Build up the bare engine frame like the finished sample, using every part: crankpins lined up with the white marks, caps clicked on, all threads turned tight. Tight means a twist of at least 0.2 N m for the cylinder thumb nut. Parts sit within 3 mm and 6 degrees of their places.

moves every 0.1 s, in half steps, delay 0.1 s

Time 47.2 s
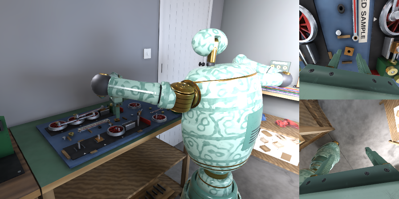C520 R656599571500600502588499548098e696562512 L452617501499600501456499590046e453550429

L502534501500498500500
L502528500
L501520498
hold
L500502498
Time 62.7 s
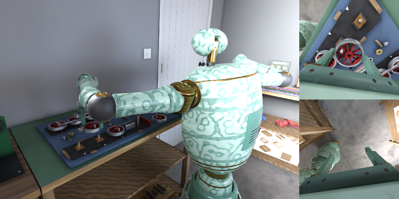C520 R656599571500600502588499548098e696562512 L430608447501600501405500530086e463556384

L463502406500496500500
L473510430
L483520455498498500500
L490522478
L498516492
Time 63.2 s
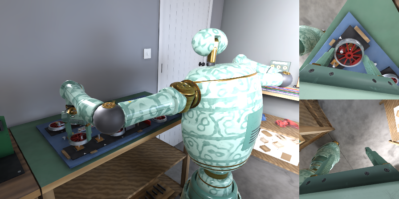C520 R656599571500600502588499548098e696562512 L422611428501600501404500527086e470560373

L501508498
hold
hold
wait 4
L499496502
L493496504500500502500
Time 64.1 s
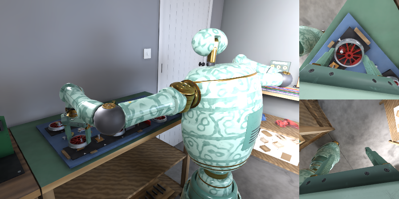C520 R656599571500600502588499548098e696562512 L422613427501600501404500527086e471561373

L491498504
L496502501
L500506500
L502506500
L500506500
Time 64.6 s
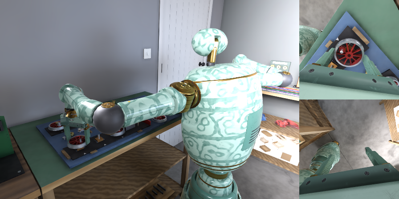C520 R656599571500600502588499548098e696562512 L421614428500600501404499527086e470561373

L500508500
L500508500
L502506500
L502506500
L500506500
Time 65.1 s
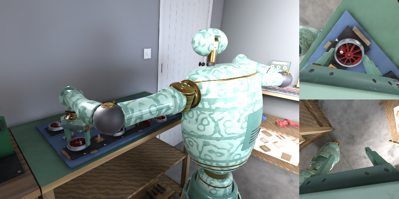C520 R656599571500600502588499548098e696562512 L421617428500600501404499527086e470561373

L500508500
L500506500
L502506500
hold
hold
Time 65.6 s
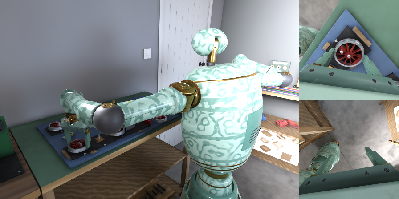C520 R656599571500600502588499548098e696562512 L421619428500600501404499528086e470561373

L500500500
hold
L500502500500500500511
L500500500
hold
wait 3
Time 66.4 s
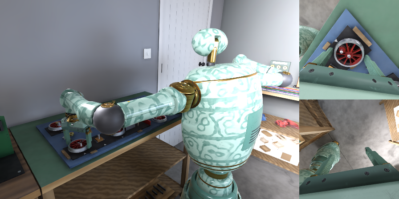C520 R656599571500600502588499548098e696562512 L421619428500600501404499527097e470561374

hold
L502486500
L502470501500500500508
L513446511
L528432522500498500500
L549440540
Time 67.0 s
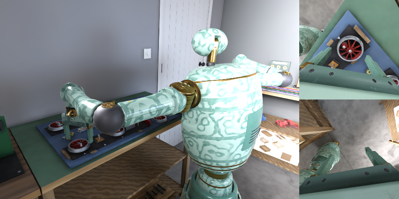C520 R656599571500600502588499548098e696562512 L423611430500600501404499527105e470560373

L567462556498496500500
L585482572498496500500
L598494581500496500500
L603498586502494500500
Re500502500 L606500588501494498500e467474551
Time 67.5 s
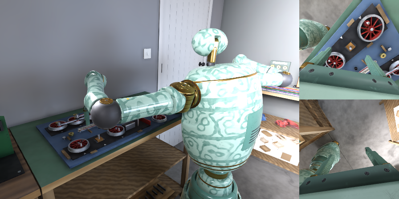C520 R656599571500600502588499548098e696562512 L443604447498600501403498524105e467558377

L608502589500494498500
L603500586500494498500
L605502586501494498500
L606500590502496500500
L606500590502496500500e470478624
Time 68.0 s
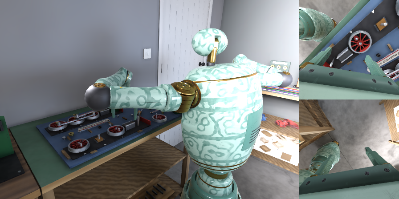C520 R656599571500600502588499548098e696562512 L471604470498600500402498518105e457552396

L606500590501494498500e481478634
L608502589501494498500
L606502588502494500500
L604502588500494500500
L598500583
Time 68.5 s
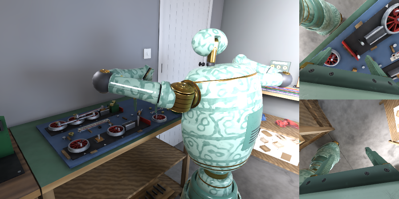C520 R656599571500600502588499548098e696562512 L498604493498600500401498513105e454547432

L583502570501496498500
L565504554
L539514534
L521522518
L508524508502498500500
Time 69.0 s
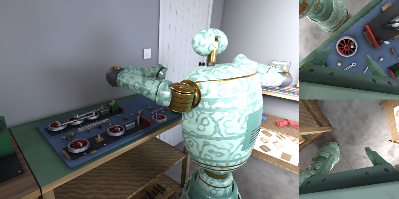C520 R656599571500600502588499548098e696562512 L515606507499600500401499511105e461548458

L505520503
L502512500
hold
hold
hold
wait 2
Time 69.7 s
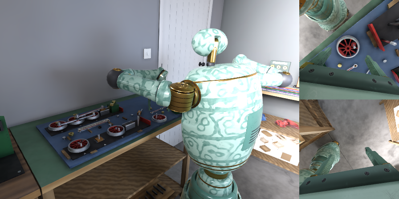C520 R656599571500600502588499548098e696562512 L516610508499600501401499510105e462551460

hold
L502506500
L502514500
L504528499500502498500
L504538499
L504544499
L502544500
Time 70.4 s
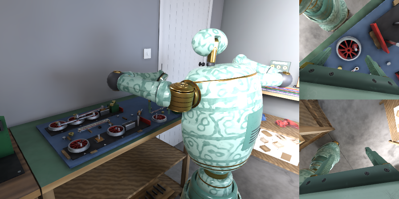C520 R656599571500600502588499548098e696562512 L516615508500600500401500511105e462554461

L502532500
L502520500
L502508500
hold
hold
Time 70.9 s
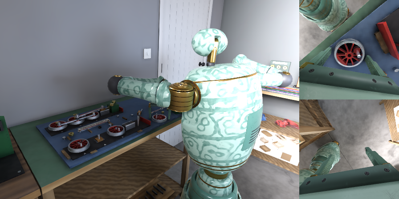C520 R656599571500600502588499548098e696562512 L517623508500600501401500511105e462559462

L500498498500500498467
hold
L498500500
hold
hold
hold
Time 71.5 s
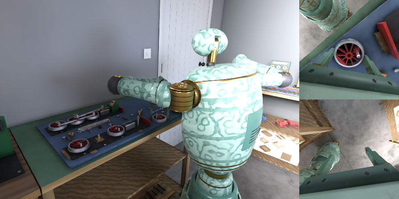C520 R656599571500600502588499548098e696562512 L517623508500600500401500511087e462559461

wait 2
L500486498
L497470497
L489442488502492500500
L476422477500484502500
L456420461500472500500
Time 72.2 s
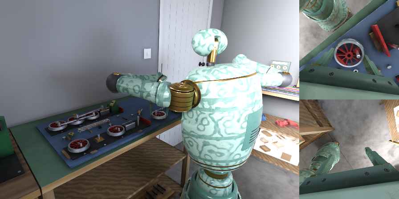C520 R656599571500600502588499548098e696562512 L515615507500600501400500507087e461555459

L435432446500462500500
L415458430500452500500
L402480419498442500500
L399494413498438500500
L397498414498438500500
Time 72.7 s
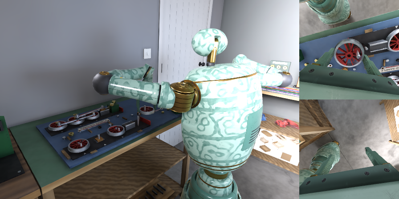C520 R656599571500600502588499548098e696562512 L494603490500600501406501466087e453549433

L394500412500438500500
L396500412500440500500
L397500414498440500500
L397500416498438500500
L397500416498438500500
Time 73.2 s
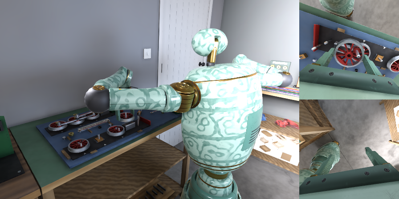C520 R656599571500600502588499548098e696562512 L467603467501600502438502421087e457554397

L400500417498440500500
L407506424498446500500
L422514434499454502500
L443528452499466502500
L462536470500476500500
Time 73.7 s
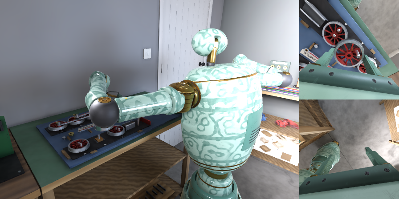C520 R656599571500600502588499548098e696562512 L443606448500600502481502402087e466558379

L480534484500488500500
L492522494
L500508498
hold
hold
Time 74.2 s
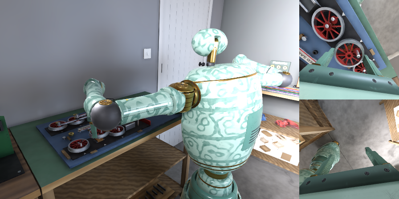C520 R656599571500600502588499548098e696562512 L439612445500600502489502401087e467560377

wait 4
L500498500
L498502500499500502500
L498504500
L500506500
L500506500
L502508500
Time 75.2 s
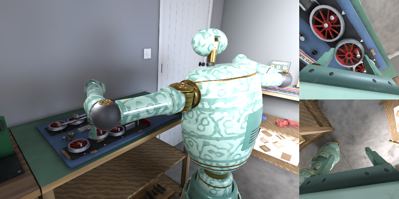C520 R656599571500600502588499548098e696562512 L439614445499600501489501401087e467560377

L500508500
L500508500
L502506500
L502508500
L500508500
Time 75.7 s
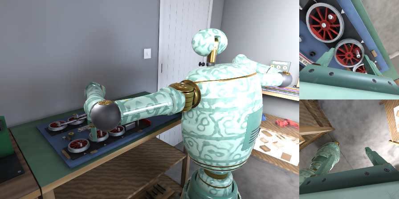C520 R656599571500600502588499548098e696562512 L439617445499600501489501401087e467560377

L500508500
L502506500
L502506500
L502504500
L500502500
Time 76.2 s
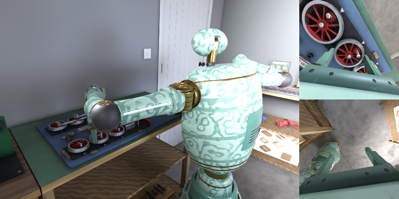C520 R656599571500600502588499548098e696562512 L439619445499600501489501401087e467561377

hold
hold
L500502500500500500511
hold
L500500500
hold
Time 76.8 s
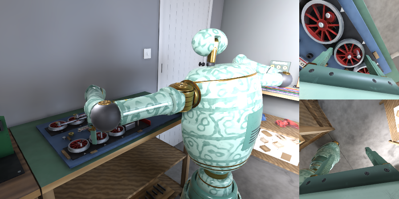C520 R656599571500600502588499548098e696562512 L439620445499600501489501401098e467561378

hold
hold
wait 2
L501486498
L502466500500500500476
L502440501
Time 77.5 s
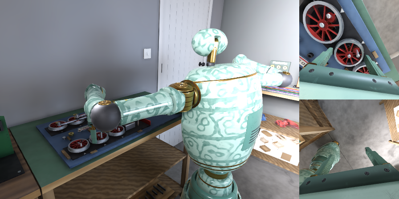C520 R656599571500600502588499548098e696562512 L439618445499600501489501401095e467561377

L505422505500504500500
L520428516500514500500
L539444532500526500500
L562468553498542500500
L582488569498556500500e471480548
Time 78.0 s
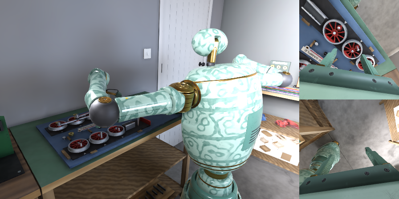C520 R656599571500600502588499548098e696562512 L445601450499600501475501403074e465558379

L598498581500568500500e466476564
L608498587500574498500e462474581
L608500589500574498500
L608500591500576498500
L610502591500576498500
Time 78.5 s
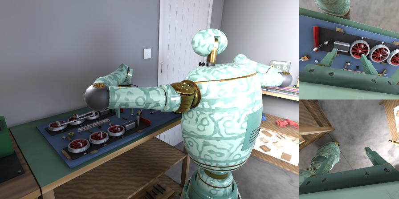C520 R656599571500600502588499548098e696562512 L471600472498600500423499437074e456552398

L610502591501574498500
L608500591501574498500
L610500591500576498500
L611500593501576498500
L609500593501574498500
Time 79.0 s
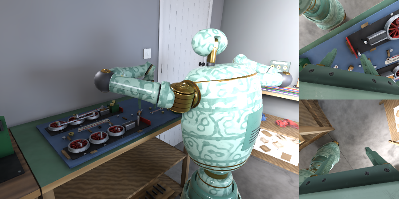C520 R656599571501600502588499548098e696562512 L500600496498600500400498500074e454548436

L611502593501576498500
L609502593502576500500
L611500593502576500500
L609500593500574498500
L598506583500568498500
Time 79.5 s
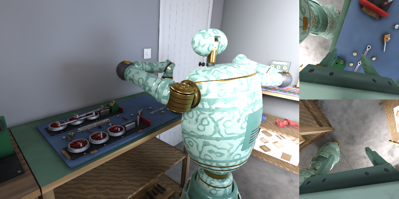C520 R656599571500600502588499548098e696562512 L529601520498600500423498564074e471543472

L586514574501560498500
L565528554504544499500
L542540537504528499500
L519536520502514500500
L506526509501506498500
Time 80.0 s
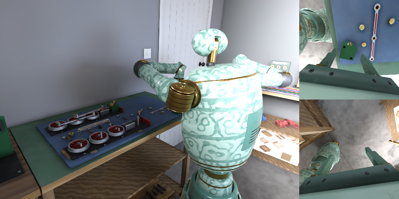C520 R656599571500600502588499548098e696562512 L547607535498600500456499590074e490544489

L500512502
hold
hold
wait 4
L505508497
L511520493500498498500
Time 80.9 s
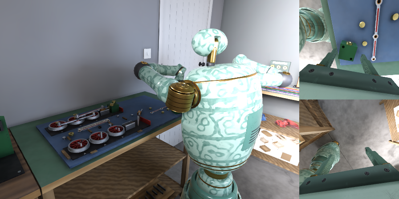C520 R656599571500600502588499548098e696562512 L547610535499600501457499590074e491547490

L509536494
L503544497
L502538500
L501526498
L501512498
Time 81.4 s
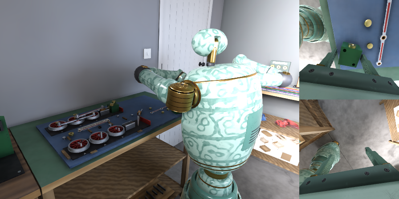C520 R656599571500600502588499548098e696562512 L549618535500600501456499590074e491552491

L500504498
hold
hold
L500500500500500500465
hold
L500498500
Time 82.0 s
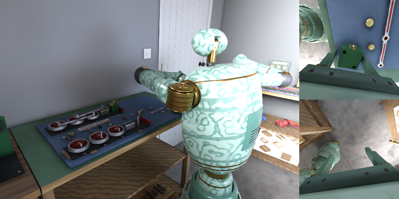C520 R656599571500600502588499548098e696562512 L549620535500600501456499590074e491553491

L500498500
hold
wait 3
L500484500
L497466497
L485434489500498500500
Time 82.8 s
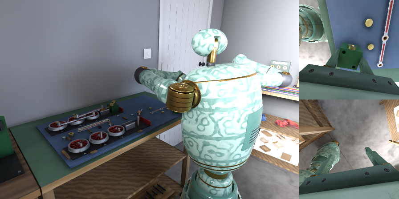C520 R656599571500600502588499548098e696562512 L548619535500600501456499590054e491553491

L468406477500496500500
L445402458500492500500
L422416443500488500500
L402444427500486500500e413476414
L392470419498484499500e411496402
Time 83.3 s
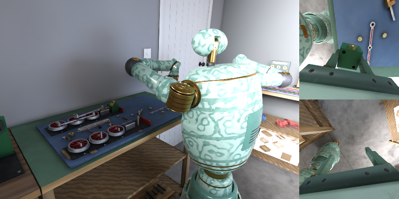C520 R656599571500600502588499548098e696562512 L535599525500600501450499587054e481540480

L387488414498484499500e415500389
L387492414500484500500e425498376
L386494412500484500500e435504368
L387496414498484500500e449508366
L397496422498484500500e465504373
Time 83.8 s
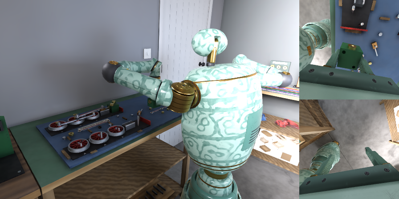C520 R656599571500600502588499548098e696562512 L505597503501600501439500579054e459541450

L412496433498486500500e479502390
L434500450500490500500e491506420
L458506469500494500500e496508451
L478512485e498506476
L492512494
